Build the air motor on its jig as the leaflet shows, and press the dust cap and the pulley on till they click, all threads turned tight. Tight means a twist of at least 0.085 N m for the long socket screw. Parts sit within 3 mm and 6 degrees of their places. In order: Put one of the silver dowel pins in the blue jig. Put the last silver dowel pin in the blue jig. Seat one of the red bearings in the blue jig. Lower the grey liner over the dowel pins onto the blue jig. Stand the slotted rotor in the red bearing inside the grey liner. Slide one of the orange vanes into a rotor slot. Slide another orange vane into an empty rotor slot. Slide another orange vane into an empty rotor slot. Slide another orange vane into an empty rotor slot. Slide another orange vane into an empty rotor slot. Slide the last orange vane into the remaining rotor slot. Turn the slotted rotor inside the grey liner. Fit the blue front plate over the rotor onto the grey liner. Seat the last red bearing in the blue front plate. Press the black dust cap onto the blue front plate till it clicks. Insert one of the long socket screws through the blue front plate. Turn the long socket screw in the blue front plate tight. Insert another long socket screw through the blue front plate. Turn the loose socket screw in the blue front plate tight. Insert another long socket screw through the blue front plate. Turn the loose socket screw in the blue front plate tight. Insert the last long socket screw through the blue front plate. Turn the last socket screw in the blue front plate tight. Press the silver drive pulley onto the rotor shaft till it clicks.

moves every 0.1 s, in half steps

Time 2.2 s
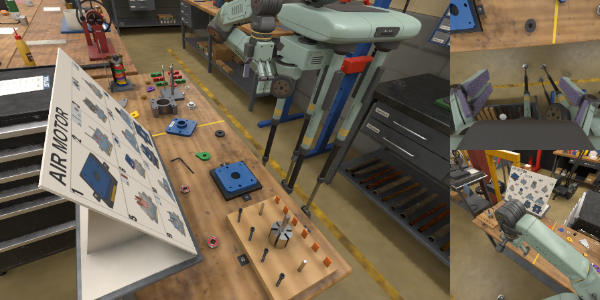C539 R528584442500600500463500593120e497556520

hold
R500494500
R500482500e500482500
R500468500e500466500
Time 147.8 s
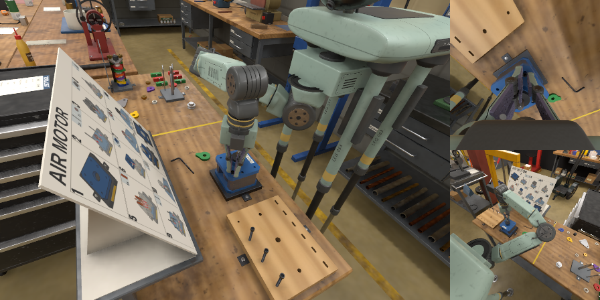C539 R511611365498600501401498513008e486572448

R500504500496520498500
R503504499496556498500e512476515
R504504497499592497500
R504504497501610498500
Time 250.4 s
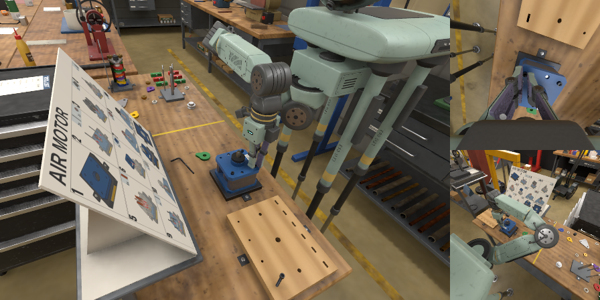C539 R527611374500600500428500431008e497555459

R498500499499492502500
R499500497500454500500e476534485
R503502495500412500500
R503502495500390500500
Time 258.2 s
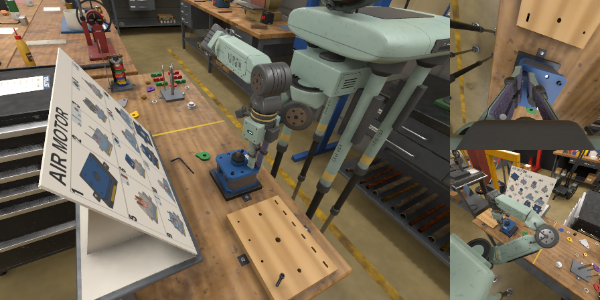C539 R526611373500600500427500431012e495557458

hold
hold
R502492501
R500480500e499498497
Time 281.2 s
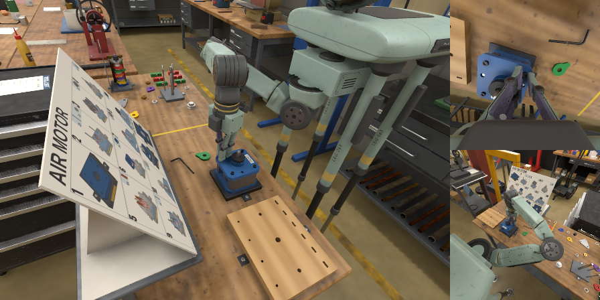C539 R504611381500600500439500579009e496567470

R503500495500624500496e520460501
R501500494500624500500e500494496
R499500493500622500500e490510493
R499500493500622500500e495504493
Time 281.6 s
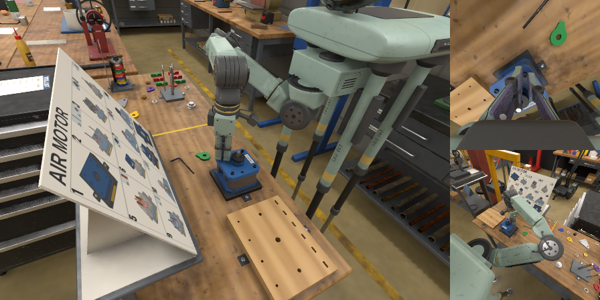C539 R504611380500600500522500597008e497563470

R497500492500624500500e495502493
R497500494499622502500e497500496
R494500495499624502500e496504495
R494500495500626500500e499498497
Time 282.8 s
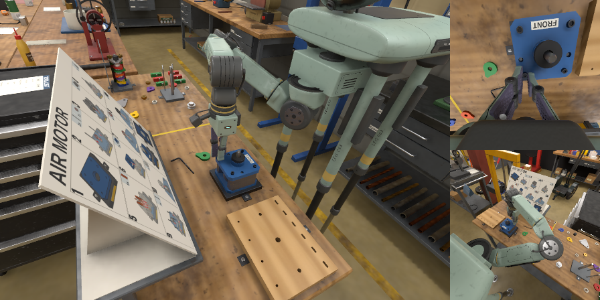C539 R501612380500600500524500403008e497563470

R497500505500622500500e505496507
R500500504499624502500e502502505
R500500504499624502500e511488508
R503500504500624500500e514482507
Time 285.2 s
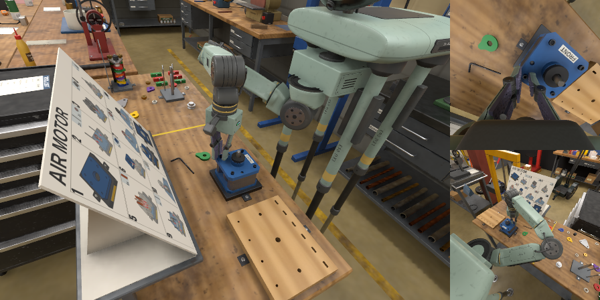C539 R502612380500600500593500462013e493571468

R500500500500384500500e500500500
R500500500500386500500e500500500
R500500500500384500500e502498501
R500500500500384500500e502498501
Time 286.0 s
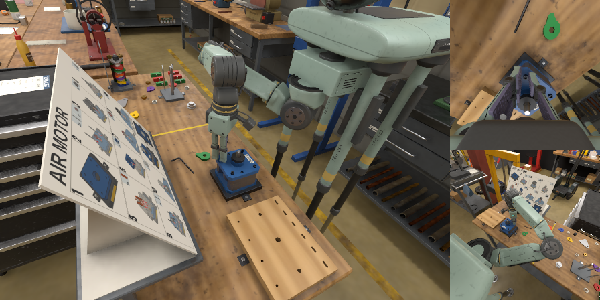C539 R502612380500600500528500596013e493571468

R502500501500386500500e500502500
R504500502500386500500e502500501
R504498505500386500500e503500504
R503498506500384500500e502500505
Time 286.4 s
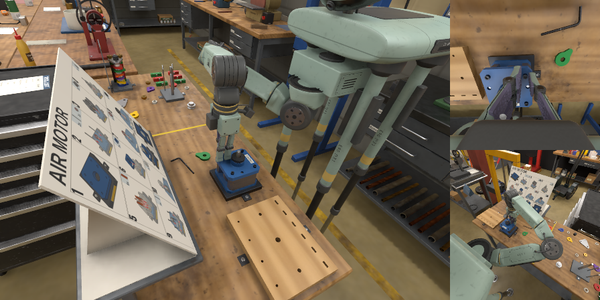C539 R503612381500600500459500591013e493572468

R501500507500390500500e500506504
R500500504500430500500e501502503
hold
R500500500500496500500
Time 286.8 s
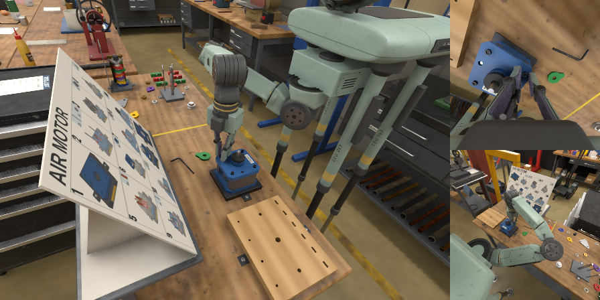C539 R503611382500600500413500550013e493572469

hold
hold
R501500498500508500493
R501500498500520500500
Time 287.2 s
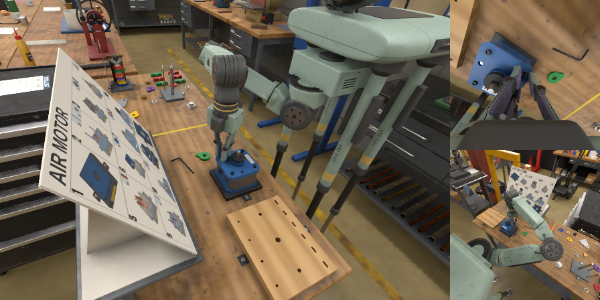C539 R503612382500600500414500551012e493572469

R501500498500558500500
R504500497500598500500e531442510
R503500495500618500500e529444504
R503500495500624500497e514470498
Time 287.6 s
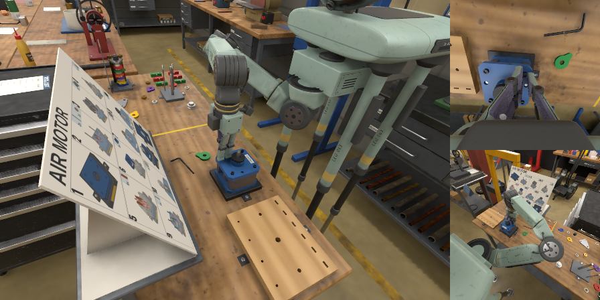C539 R504611381500600500458500591008e498563471

R501500494500624500500e498496495
R499500493500624500500e493504492
R499500493500622500500e491510491
R497500492500622500500e492508494
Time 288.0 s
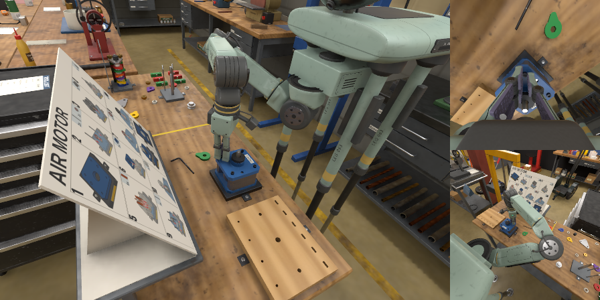C539 R504611380500600500543499590008e497563469

R497500494499624502500e500496496
R494500495499624502500e501496498
R494500495499624502500e496506500
R493500496500624500500e495508497
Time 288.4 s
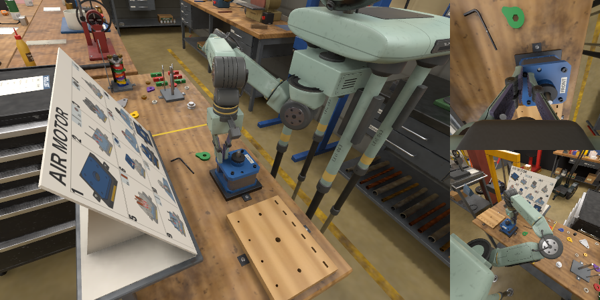C539 R503612379500600501594500534008e497563468

R492500498499622502500e501498503
R494500499499626502500e504496505
R493500501499622502500e502502505
R493500501499624502500e503500508
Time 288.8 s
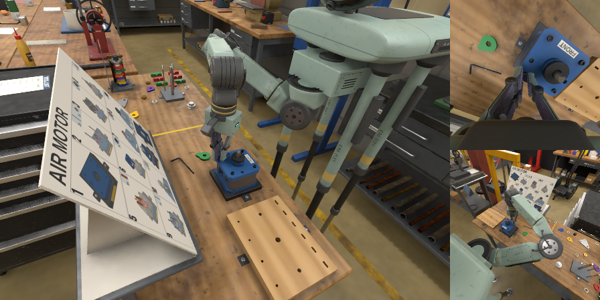C539 R502612380500600501586500448008e497563469

R494500503499626502500e505496507
R495500504499626502500e503500506
R495500504500622500500e497510505
R497500505500622500500e502504505
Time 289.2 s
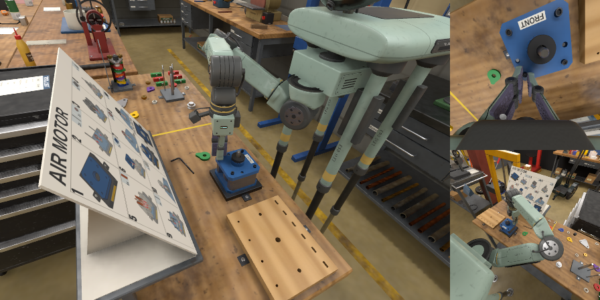C539 R501612381501600500502500400008e497563470

R500500504499622502500e505498507
R500500504499622502500e508492506
R503500504500622500500e514480507
R503500504500614500500
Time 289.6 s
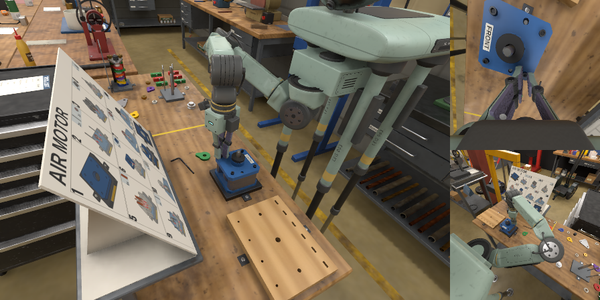C539 R502612382500600500424500435008e499561472

R501500503500576500500
Re509486500
hold
hold
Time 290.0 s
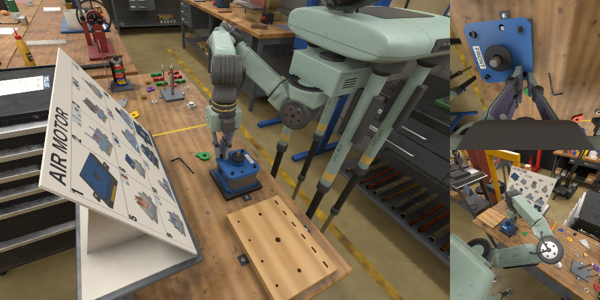C539 R502612382501600500407501463008e502557472

R498500499501500503506
R498498499501492503500
R499500497500454500500
R500502496500412500500e465554489
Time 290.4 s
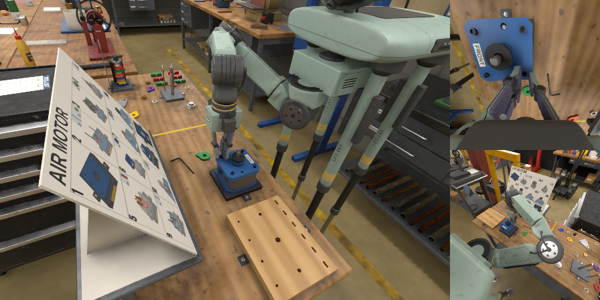C539 R502611382500600500412500452014e501558472

R501502494500388500500
R503502495500386500500
R504500497500384500500e475540483
R504500497500386500500e485524490
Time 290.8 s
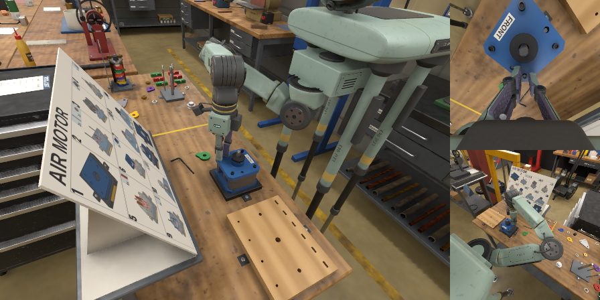C539 R502612381500600500475500403014e494570469

R501500498500386500500e496504495
R500500500502386501500e496506495
R500500500502384501500e496504498
R500500500500384500500e502496501
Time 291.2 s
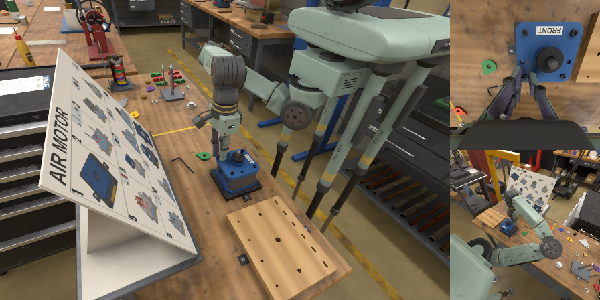C539 R502612380500600500554500416014e492572468

R500500500500386500500e501498503
R502500501500386500500e500502500
R500500500500382500500e504496502
R500500500500386500500e500500500
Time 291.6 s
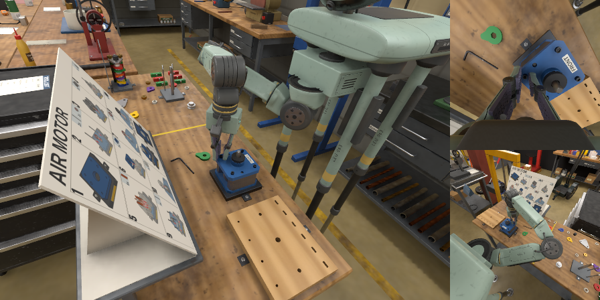C539 R502612380500600500599500483014e493571468

R500500500500386500500e498502499
R500500500500386500500e502496501
R500500500500384500500e500500500
R500500500500384500500e498504499
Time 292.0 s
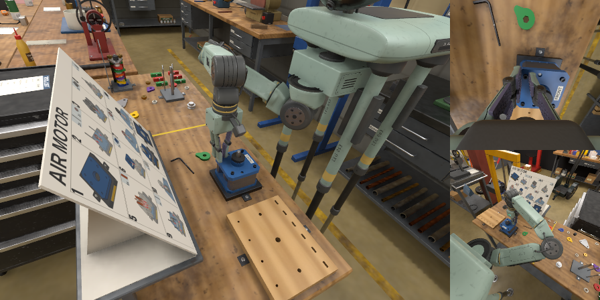C539 R503611381500600500579500561014e493571468

R500500500500384500500e502496501
R500500500500384500500e500500500
R502500501500388500500e500502500
R502500501500386500500e504496502
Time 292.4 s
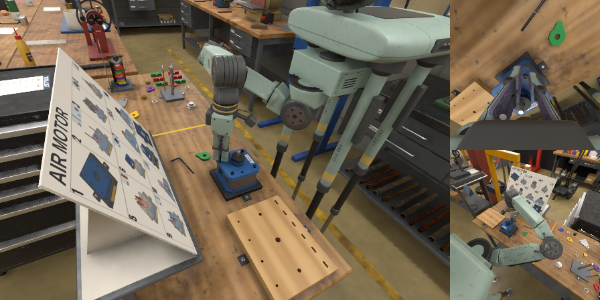C539 R503612381500600500508500600014e493572468

R503500504500386500500e502500501
R504500505500386500500e501502503
R502500505500384500500e504496505
R502500505500392500500e499506502
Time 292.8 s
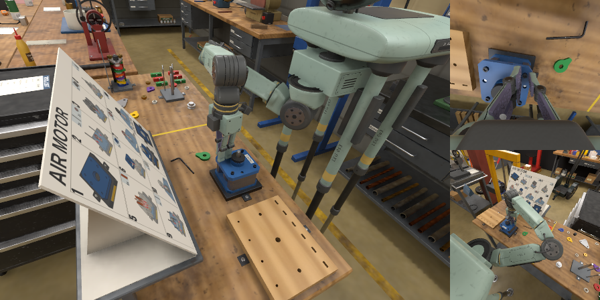C539 R503611381500600500433500574014e493571469

R500500504500430500500
R499500502500472500500
hold
hold
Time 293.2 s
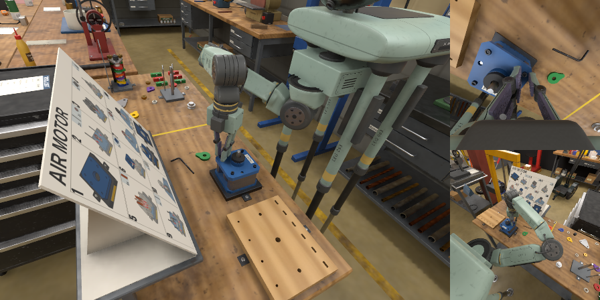C539 R503611382500600500413500549014e492574469

R501500498500508500493
R501500498500522500500
R503500499500560500500
R504500497500598500500e529442509
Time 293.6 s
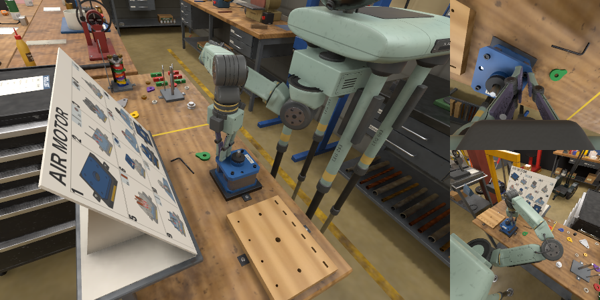C539 R503611382500600500425500566008e494571469

R503500495500618500500
R503500495500622500500e520460501
R501500494500624500497e501494494
R501500494500622500500e489512490
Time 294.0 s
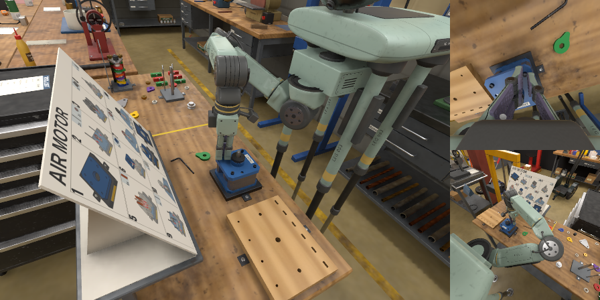C539 R504611381500600500501500600008e498562470

R499500493500622500500e493506492
R497500492500624500500e495500493
R497500494500624500500e497498496
R497500494497622501500e496504498
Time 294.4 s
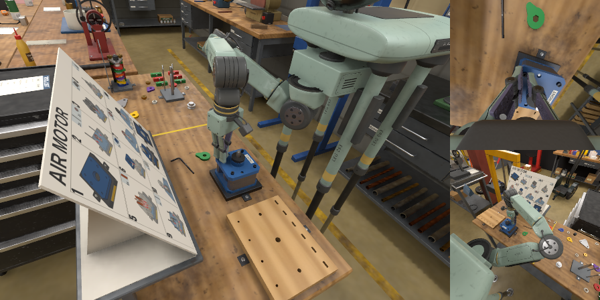C539 R503612380500600501578499562008e497563468

R494500495499622502500e498502499
R493500496499622502500e503496499
R493500496499624502500e502498501
R492500498497622501500e501502503
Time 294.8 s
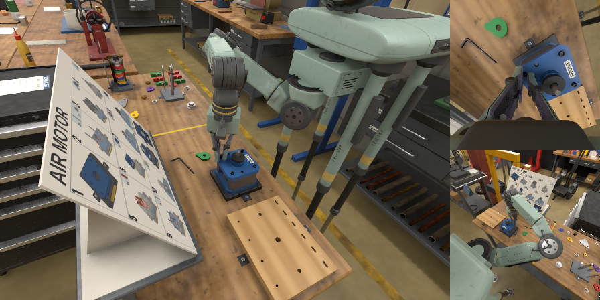C539 R502612379500600501598500480008e497562468

R493500501497624501500e498508504
R493500501499622502500e502502505
R495500502499624502500e500504504
R494500503499624502500e502504505
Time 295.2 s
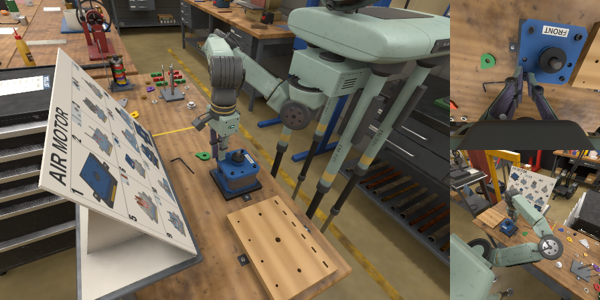C539 R502612380500600500546500411008e497563469

R495500504499624502500e505498507
R497500505500624500500e505496507
R500500504500624500500e502500505
R500500504500616500500e508492506
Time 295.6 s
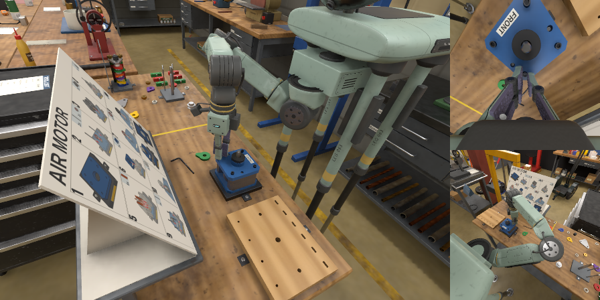C539 R501612381501600500460500408009e498563471

R501500503499574502500
hold
hold
hold
hold
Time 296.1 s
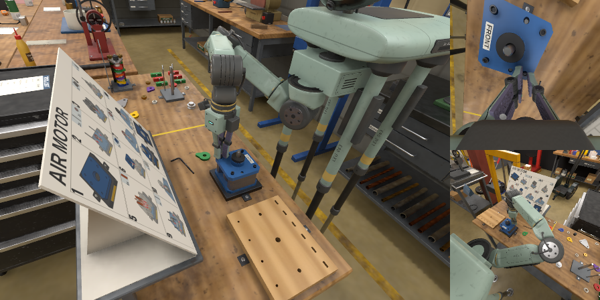C539 R501612382500600500433500426009e499561472

hold
hold
R500500500500518500500
R500500500500534500500e498502499
R500500500500542500500e492514498
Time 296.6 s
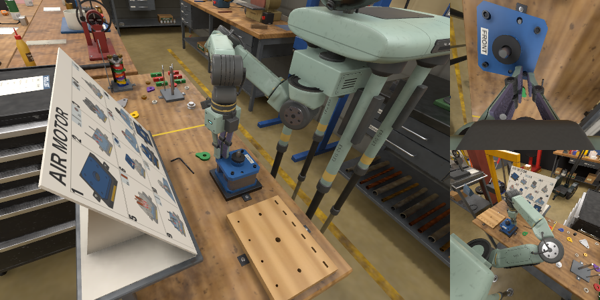C539 R502612382500600500422500437008e500560472

R500500500500542500500
R501500498500542500500
R501500498500538500504
R501500498500524500500
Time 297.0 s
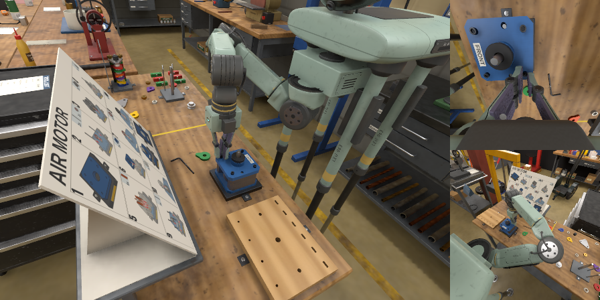C539 R502612382500600501408500461008e501558472

hold
R498500499497502501500
hold
hold
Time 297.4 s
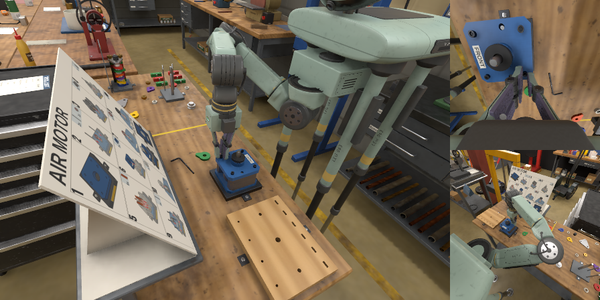C539 R502612382500600500407500463008e502558472

R498500499500500500500
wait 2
R498500499500500500510
R498500499500500500505
hold
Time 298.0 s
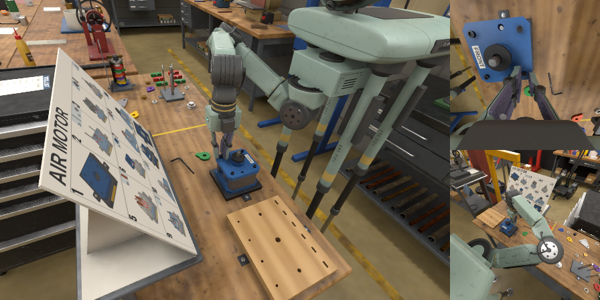C539 R502612382500600500407500463013e502558472

hold
R502498501
R502494501
R500490500e496502498
R500488500
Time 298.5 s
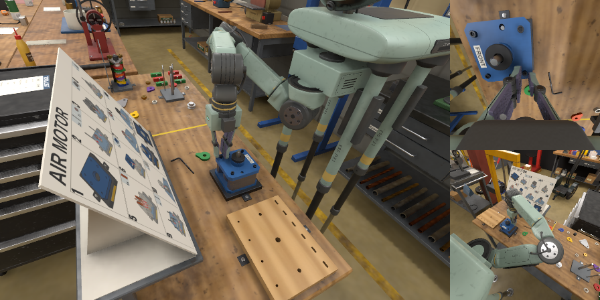C539 R502610382500600500407500463013e502558472

hold
hold
hold
R498484504500500500527
